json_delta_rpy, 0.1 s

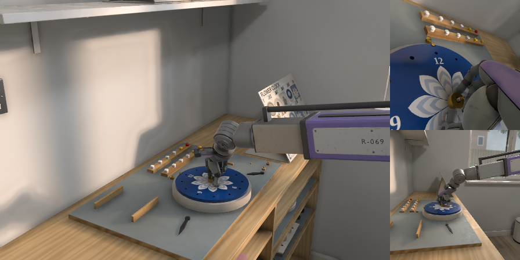R 717 -106 54, -2 0 -100, 71 -70 -1, 14, tips 17 25 104, 17 71 105, 7 36 86, -9 31 78, -18 32 69. Base. Camera 139 887 650, 51 -79 -34, -84 -55 1

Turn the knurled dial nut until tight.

{"arm": {"position": {"x": 0.1, "y": 0.3, "z": 0.0}, "rotation": {"roll": 0.0, "pitch": 0.0, "yaw": 10.3}}}
